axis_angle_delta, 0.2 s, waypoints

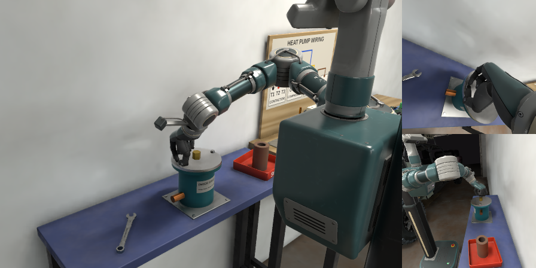R 511 -4 930, -2 0 -100, 95 -31 -1, 5, tips 17 33 106, 18 59 108, 6 45 62, -10 42 56, -22 41 51. Camera -198 606 1407, 66 -65 -38, -69 -72 2

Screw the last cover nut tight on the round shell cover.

position: 0.0 -0.1 0.2; rotation: 0.02 0.00 1.00 28.2; gripper: 1.1; thumb: 0.0 -0.4 0.0; index: -0.1 0.6 0.0; middle: 0.0 -0.1 0.4; ring: 0.0 -0.1 0.3; little: 0.1 -0.1 0.1
